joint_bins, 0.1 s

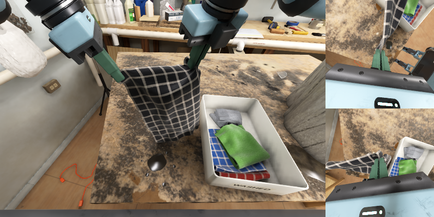R joints 141 29 -84 101 -78 91 -130, 490 -82 330, 30 13 -95, 40 -92 0, 2. L joints 133 41 -73 110 112 -89 6, 433 103 329, 12 -36 -93, -94 -34 0, 2. Torso joints 425. Base. Head 0 47. Camera 184 0 483, 68 0 -73, 0 -100 0

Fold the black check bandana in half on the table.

124 128 126 129 122 123 127 2 123 129 126 128 123 130 124 0 128 128 128 128 128 128
